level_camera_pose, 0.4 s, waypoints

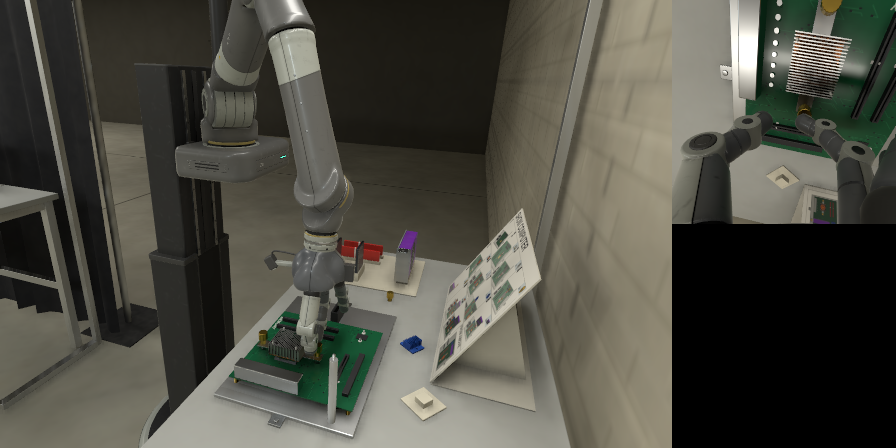R -24 463 649, -4 99 -13, 23 13 96, 26, tips 0 -25 176, 30 124 157, 0 24 178, -30 124 157. Base. Camera 566, 1 34 94, 100 -3 0
R494616412496599487523513596026t500500500i500500500m500500500r500500500 B500500500

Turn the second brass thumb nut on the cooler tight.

R497617412504599487469514594026
